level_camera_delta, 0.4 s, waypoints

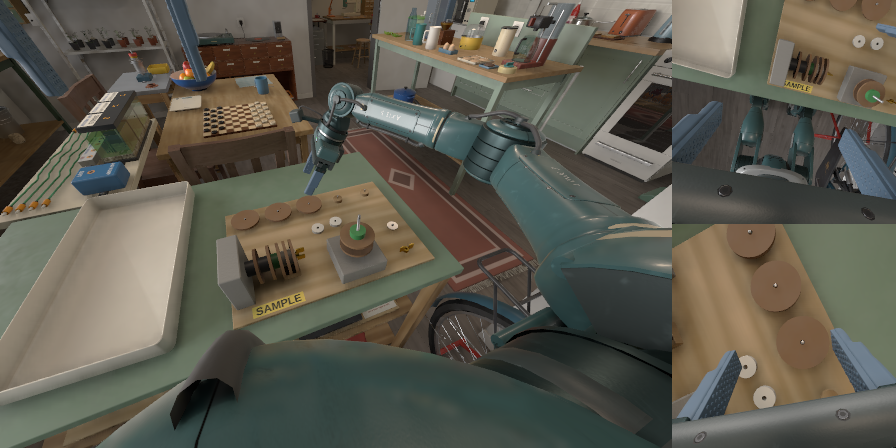R -71 359 503, -45 89 -7, -13 1 99, 85. L -196 60 254, 0 100 0, 93 0 37, 110. Base. Head -22 46. Camera 483, 0 73 69, 100 0 0

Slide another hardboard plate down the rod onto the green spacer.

R492562514500516500501 B500500500 E500500
